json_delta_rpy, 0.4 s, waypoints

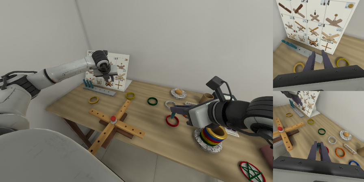R 465 36 178, 43 58 -70, 81 -59 0, 14. L 529 509 141, 45 40 -80, 67 -74 0, 28. Base. Head 31 39. Camera 143 45 498, 66 41 -63, 52 -85 0

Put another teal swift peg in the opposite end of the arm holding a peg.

{"right": {"position": {"x": -97.4, "y": 78.7, "z": -6.5}, "rotation": {"roll": 0.0, "pitch": 0.0, "yaw": 22.5}, "grip": 0.00}, "left": {"position": {"x": -25.4, "y": 118.1, "z": 4.3}, "rotation": {"roll": -0.8, "pitch": 1.2, "yaw": 20.5}}}
